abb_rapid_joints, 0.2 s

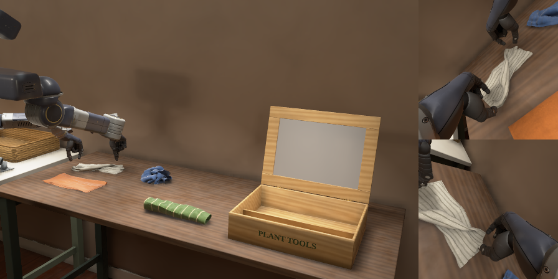R joints 8 71 -83 45 62 -45 5, 686 -23 892, 6 -9 -99, 83 55 -1, 16, tips 15 25 124, 15 69 125, 6 43 75, -10 40 66, -22 40 59. L joints 43 61 -90 90 36 -61 46, 563 139 894, -1 -1 -100, -99 14 0, 20, tips 15 -22 125, 15 -71 126, 7 -44 74, -10 -41 66, -21 -39 60. Torso joints 621. Base. Camera -971 -1387 1538, 86 44 -25, 46 -89 2
T_ROB_R: MoveAbsJ [8.4,70.9,-82.8,44.6,62.0,-44.9,5.1], vmax, fine, tool0;
T_ROB_R: g_MoveTo 15.5;
T_ROB_R: Set_thumb [14.7,25.5,124.1];
T_ROB_R: Set_index [14.7,68.6,125.4];
T_ROB_R: Set_middle [6.2,43.4,74.6];
T_ROB_R: Set_ring [-9.8,40.5,66.1];
T_ROB_R: Set_little [-21.6,39.5,59.1];
T_ROB_L: MoveAbsJ [42.7,60.7,-90.1,89.5,35.7,-61.5,45.7], vmax, fine, tool0;
T_ROB_L: g_MoveTo 20.1;
T_ROB_L: Set_thumb [15.1,-22.4,124.6];
T_ROB_L: Set_index [15.0,-71.3,125.7];
T_ROB_L: Set_middle [6.6,-43.8,74.4];
T_ROB_L: Set_ring [-9.8,-40.6,65.8];
T_ROB_L: Set_little [-21.1,-39.3,59.7];
Set_torso [621.2];
Set_base [0.0,0.0,0.0];

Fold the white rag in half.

T_ROB_R: MoveAbsJ [2.1,70.9,-81.2,34.3,63.5,-42.2,1.0], vmax, fine, tool0;
T_ROB_R: g_MoveTo 15.6;
T_ROB_R: Set_thumb [14.5,25.4,124.1];
T_ROB_R: Set_index [14.4,68.6,125.4];
T_ROB_R: Set_middle [5.3,43.6,74.4];
T_ROB_R: Set_ring [-9.8,40.6,66.1];
T_ROB_R: Set_little [-20.6,39.6,58.4];
T_ROB_L: MoveAbsJ [41.8,58.9,-90.6,88.8,31.8,-62.5,49.5], vmax, fine, tool0;
T_ROB_L: g_MoveTo 20.3;
T_ROB_L: Set_thumb [15.0,-22.7,124.6];
T_ROB_L: Set_index [14.8,-71.6,125.7];
T_ROB_L: Set_middle [6.6,-43.9,74.6];
T_ROB_L: Set_ring [-9.9,-40.6,65.3];
T_ROB_L: Set_little [-21.8,-39.1,59.0];
